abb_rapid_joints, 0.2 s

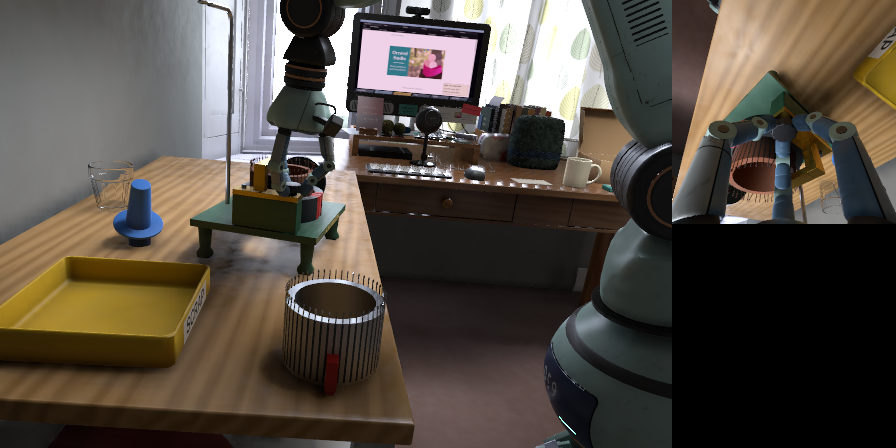R joints 17 10 103 0 51 -20, 439 -148 139, 7 -8 -99, 100 6 6, 22, tips 0 -19 145, 16 10 145, -17 8 146. Torso joints 151. Base. Camera 386 611 320, -2 -95 -30, -100 0 8
MoveAbsJ [17.1,10.1,103.3,0.3,50.7,-20.1], vmax, fine, tool0;
g_MoveTo 21.7;
Set_thumb [0.0,-18.8,145.1];
Set_index [16.2,9.9,144.9];
Set_middle [-16.9,8.1,145.6];
Set_torso [150.9];
Set_base [0.0,0.0,0.0];

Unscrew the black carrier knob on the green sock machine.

MoveAbsJ [17.1,9.6,103.4,0.1,51.0,-19.9], vmax, fine, tool0;
g_MoveTo 6.7;
Set_thumb [0.0,-3.8,138.1];
Set_index [-0.8,-4.1,133.9];
Set_middle [6.1,1.1,132.6];
Set_base [-0.1,0.0,0.0];
